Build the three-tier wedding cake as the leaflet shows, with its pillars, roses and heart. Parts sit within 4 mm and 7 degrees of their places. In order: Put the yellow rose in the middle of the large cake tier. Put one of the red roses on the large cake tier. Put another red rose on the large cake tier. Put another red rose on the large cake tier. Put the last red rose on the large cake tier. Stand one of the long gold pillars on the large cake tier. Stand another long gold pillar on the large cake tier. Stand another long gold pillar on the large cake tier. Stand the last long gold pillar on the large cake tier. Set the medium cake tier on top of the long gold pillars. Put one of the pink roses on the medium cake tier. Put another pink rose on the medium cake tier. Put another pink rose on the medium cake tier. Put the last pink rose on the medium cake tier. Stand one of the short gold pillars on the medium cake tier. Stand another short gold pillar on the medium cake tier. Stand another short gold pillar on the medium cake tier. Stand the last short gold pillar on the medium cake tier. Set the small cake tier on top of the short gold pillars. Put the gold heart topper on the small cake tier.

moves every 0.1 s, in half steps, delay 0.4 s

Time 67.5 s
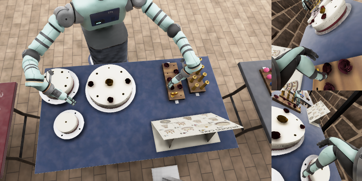C566 R412728339507599511585500447081t513490603i518589604m503590605e354716401 L572755376500600500580500560052t513493605i518429605m503428605e571716457

Lt500496500i500505500m500505500
Lt500496500i500505500m500505500
L499496503t500496500i500505500m500505500
Lt500499500i499500500m500501500
Lt500495499i499502499m500501499
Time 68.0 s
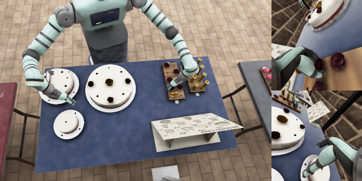C566 R412728339507599511585500447081t513490603i518589604m503590605e354716401 L572764376500600500580500560037t513487605i518437605m503437605e569720457

Lt500491499i500505499m500502499
Lt501489498i500507499m500503499
L499492503
L499474503t501489498i500508499m500505499
L495454504m500506499
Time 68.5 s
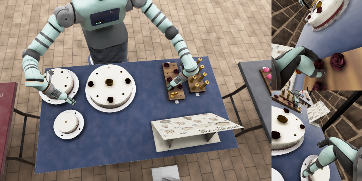C566 R412728339507599511585500447081t513490603i518589604m503590605e354716401 L572764376500600500580500560034t513485604i518439605m503439605e569720457

L472438511500502500500
L444436517500504500500m500504499
L423452523500506500500
L408468529501508502500
L402476529501508502500
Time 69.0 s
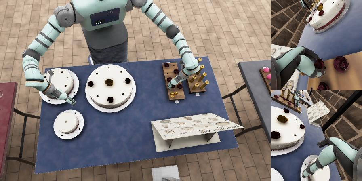C566 R413728339507599511585500447081t513490603i518589604m503590605e354716401 L570756377500600500580500560030t513483604i518441605m503441605e571717459

L402480529501506502500
L400478530501506502500
L400478530501508502500t500489498i499507498m500504499
L402478529501508502500
L402478529501508502500
